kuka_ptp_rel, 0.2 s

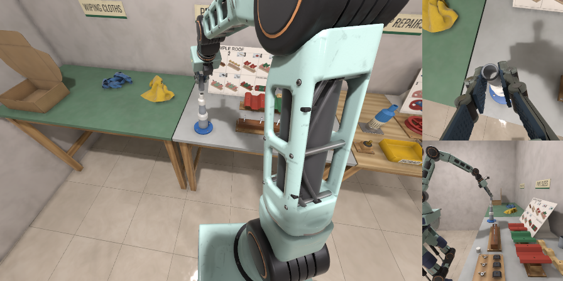R joints -12 20 3 96 -2 30 2, 649 161 308, 54 14 -83, 25 -97 0, 21. Torso joints 360. Base. Camera -4 133 690, 63 -1 -78, -2 -100 0

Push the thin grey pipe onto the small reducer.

PTP_REL {A1 0.08, A2 0.34, A3 0.17, A4 0.00, A5 0.05, A6 -0.09, A7 -0.29}
GRIP(0.0)
